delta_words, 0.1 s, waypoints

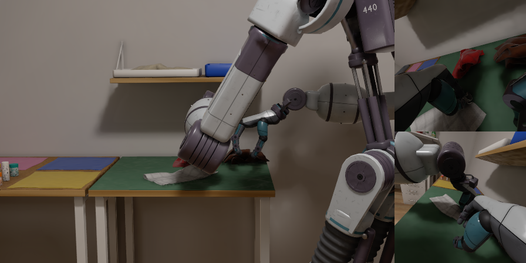R 170 359 1996, -27 93 -25, -91 -17 37, 37, tips 21 30 153, 30 86 154, 6 87 155. L 2 412 2053, 0 100 0, 58 0 -81, 0, tips 21 -45 152, 30 -65 155, 6 -60 154. Base. Camera 1202, 0 14 99, 100 1 0

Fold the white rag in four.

R left 1 tipaway 0 close 1t500500500i500500500m500500500 L right 9 down 2 away 1t502483494i499511495m500504498 B500500501
